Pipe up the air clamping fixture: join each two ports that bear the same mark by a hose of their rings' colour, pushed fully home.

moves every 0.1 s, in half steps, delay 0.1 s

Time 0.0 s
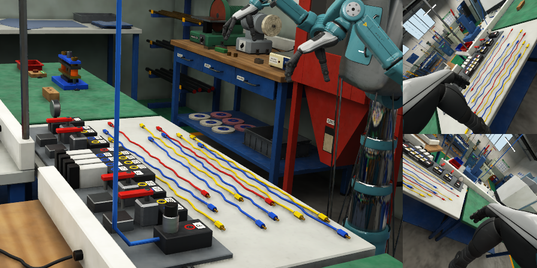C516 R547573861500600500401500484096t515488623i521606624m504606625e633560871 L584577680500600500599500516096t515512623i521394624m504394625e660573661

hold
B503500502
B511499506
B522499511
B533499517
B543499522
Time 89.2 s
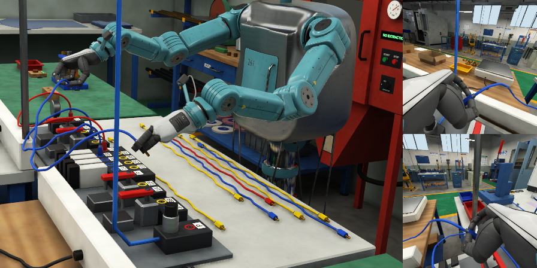C516 R412594677488576437402500519002t517534606i519557607m506545563e482575762 L470605574429565528536499593002t518465606i518442607m506455563e567586631

R590504446496506501500e507500487 L527556532508498525500
R590508477e504518509 L534564535509504523500
R591514506e504540526 L537568532508510518500
R582516527e503548536 L536568530506512516500
R574516533500500498500e503544536 L533562525505512514500
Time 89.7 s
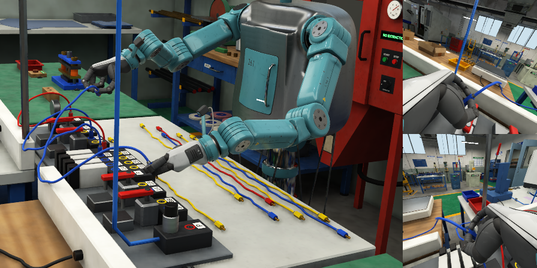C516 R435596667484574435403499522002t517534606i519557607m506545563e485580761 L477620582418547532536499593002t518465606i518442607m506455563e579600637

R562514532e504536532 L528554521505512512500
R550512529 L522548520506512510500
R536508521 L515534514504510507500
R521506514 L512524511501506504500
R511504507500500500500
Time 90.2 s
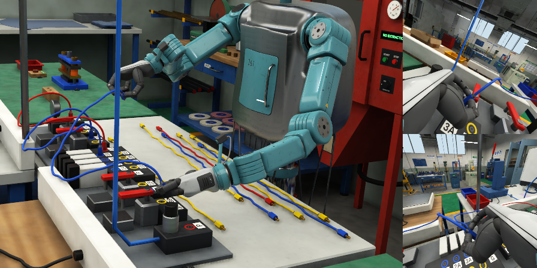C516 R451599674484574435403500523002t517534606i519557607m506545563e487589768 L483633588417537543546499589002t518465606i518442607m506455563e581605642

R505500503 L501506502
R502500500
L500500500
hold
hold
hold
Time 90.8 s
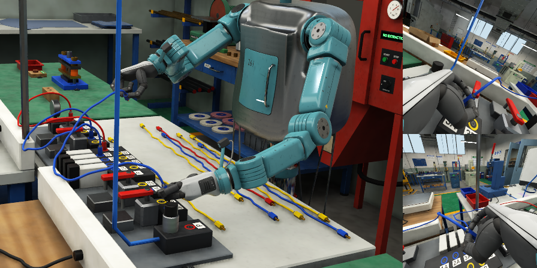C516 R452599675484574435403500523002t517534606i519557607m506545563e487590769 L484634588417536543546500589002t518465606i518442607m506455563e582606642

L500512500500502500500
L501522502
L501522504
L500516502
L500514500
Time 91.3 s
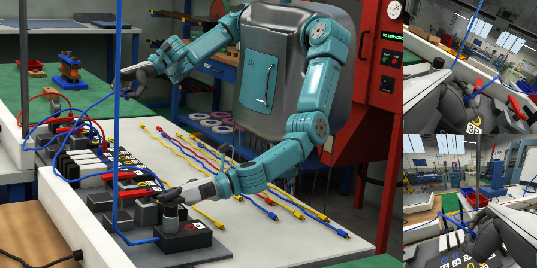C516 R452599675484574435403500523002t517534606i519557607m506545563e487590769 L484638589418536544547500588002t518465606i518442607m506455563e580606643

L502512499
hold
hold
hold
Lt501492496i501507497m500500499
L502504499t501494497i501505498
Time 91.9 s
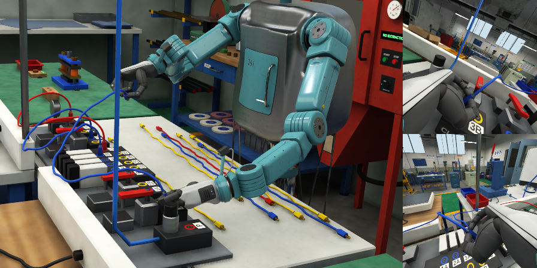C516 R452599675484574435403500523002t517534606i519557607m506545563e487590769 L484639589418536544547500588002t518465606i518442607m506455563e578605643

L507502498t501495498i501504499
L510502494499500498500
L512502493t500496498i500504499
L512502493499500498500i500503499
L514502493
